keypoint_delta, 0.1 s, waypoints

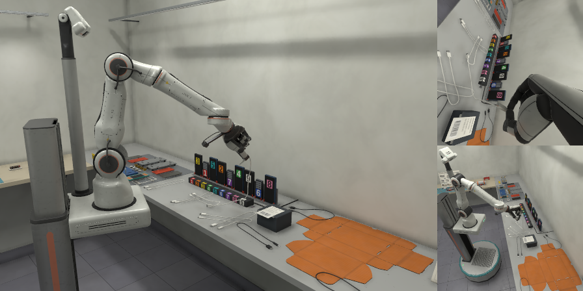R 124 435 1522, 63 78 7, -14 2 99, 0, tips 24 57 155, 27 74 157, 9 64 90, -14 61 80, -31 59 73. Base. Camera 1538, 0 24 97, 100 1 0

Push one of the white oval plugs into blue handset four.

R422474582522476536515477534t501508496i501493496m500500499r499500500l500501500 B500499500
